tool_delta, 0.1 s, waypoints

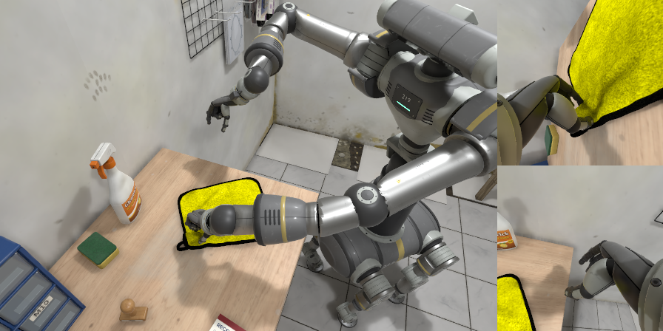R -112 591 779, -27 91 -32, -77 0 63, 33, tips 12 8 105, 12 71 105, 5 36 63, -8 34 55, -18 33 50. L -154 744 468, -39 91 -16, 38 0 -93, 18, tips 14 -16 104, 13 -57 105, 6 -37 62, -8 -34 55, -18 -33 50. Camera 1653, -1 71 71, 100 1 0

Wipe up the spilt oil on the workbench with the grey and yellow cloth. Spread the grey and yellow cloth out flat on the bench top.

R500500500500500500501t500500500i500500500m500500500r500500500l500499499 L488518444500500500505t500502500i500494500m500499499r500500500l501499499
